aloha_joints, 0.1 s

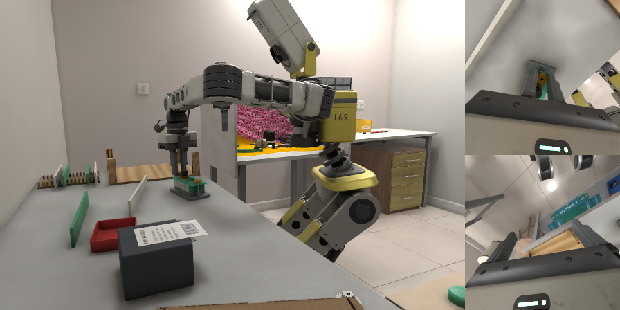R joints 99 52 -75 129 -71 103 -99, 309 -171 915, 0 0 -100, 0 100 0, 110. L joints 101 34 -104 99 -82 81 14, 450 131 806, 0 0 -100, -75 -66 0, 20. Torso joints 260. Base. Camera 284 1124 1022, 0 -99 -17, -100 1 -2
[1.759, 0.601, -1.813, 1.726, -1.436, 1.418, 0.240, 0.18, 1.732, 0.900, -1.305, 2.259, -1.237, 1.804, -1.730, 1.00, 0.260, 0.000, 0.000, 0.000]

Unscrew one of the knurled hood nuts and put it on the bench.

[1.773, 0.602, -1.836, 1.719, -1.425, 1.402, 0.707, 0.00, 1.731, 0.901, -1.306, 2.259, -1.239, 1.803, -1.730, 1.00, 0.260, 0.000, 0.000, 0.000]
